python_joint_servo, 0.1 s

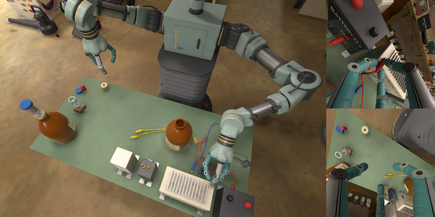R joints 130 55 -101 106 -111 134 93, 408 -309 310, 0 0 -100, 0 100 0, 66, tips 0 -41 147, 35 20 146, -35 21 147. L joints 102 48 -113 102 55 -59 -84, 683 272 141, 80 0 -60, 60 0 80, 18, tips 0 18 147, 15 -9 147, -14 -7 146. Torso joints 247. Base. Camera 828 139 850, -47 -20 -86, -34 94 -3
right.servo_j([2.277, 0.968, -1.755, 1.843, -1.938, 2.331, 1.618])
right.gripper.move(0.066)
right.move_thumb(0.000, -0.041, 0.147)
right.move_index(0.035, 0.020, 0.146)
right.move_middle(-0.035, 0.021, 0.147)
left.servo_j([1.779, 0.831, -1.976, 1.789, 0.968, -1.035, -1.464])
left.gripper.move(0.018)
left.move_thumb(0.000, 0.018, 0.147)
left.move_index(0.015, -0.009, 0.147)
left.move_middle(-0.014, -0.007, 0.146)
torso.move(0.247)
base.move(0.000, 0.000, 0.000)

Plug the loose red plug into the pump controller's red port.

right.move_middle(-0.036, 0.021, 0.147)
left.servo_j([1.777, 0.830, -1.977, 1.785, 0.968, -1.034, -1.465])
left.gripper.move(0.020)
left.move_thumb(0.000, 0.018, 0.146)
left.move_middle(-0.015, -0.009, 0.147)
base.move(0.000, 0.000, -0.001)
